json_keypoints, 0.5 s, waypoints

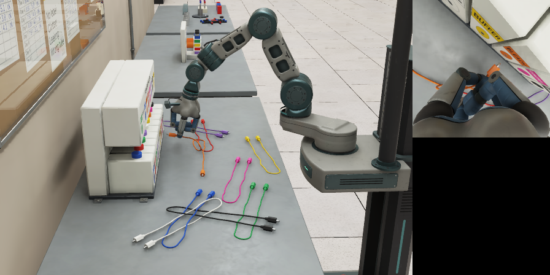R 595 -190 48, 25 -3 -97, -11 -99 0, 0, tips 0 4 148, -23 0 94, 0 19 156, 14 0 121. Base. Camera 565 1698 789, -3 -93 -37, -100 4 -1
{"arm": {"points": [564.6, -186.9, 163.6, 596.3, -180.5, 47.6, 594.0, -200.3, 47.6], "thumb": [0.0, 4.2, 147.9], "index": [-22.8, 0.0, 94.3], "middle": [0.0, 19.3, 155.6], "ring": [14.3, 0.0, 120.8]}, "base": [0.0, 0.0, 0.000]}

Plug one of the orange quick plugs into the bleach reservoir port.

{"arm": {"points": [590.2, -187.3, 165.7, 614.8, -180.0, 48.0, 612.3, -199.8, 48.0], "thumb": [0.0, 6.6, 147.4], "index": [-23.5, 0.0, 98.6], "middle": [0.0, 6.0, 149.0], "ring": [22.2, 0.0, 104.9]}}
